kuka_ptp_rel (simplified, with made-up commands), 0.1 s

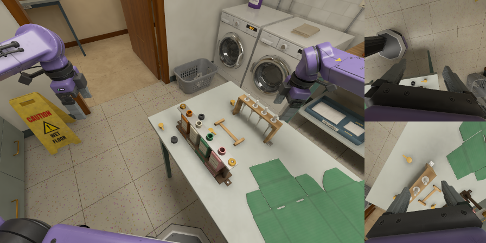R joints 119 41 52 74 87 96 83, 599 -316 196, 0 0 -100, -100 -1 0, 79. L joints 151 69 36 103 -35 -111 -11, 465 402 256, 0 0 -100, 95 31 0, 93. Torso joints 800. Base. Camera 125 10 650, 62 8 -78, 13 -99 0

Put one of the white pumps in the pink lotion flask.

R: PTP_REL {A1 -1.22, A2 0.15, A3 0.09, A4 0.20, A5 -0.03, A6 -1.49, A7 0.81}
R: GRIP(39.4)
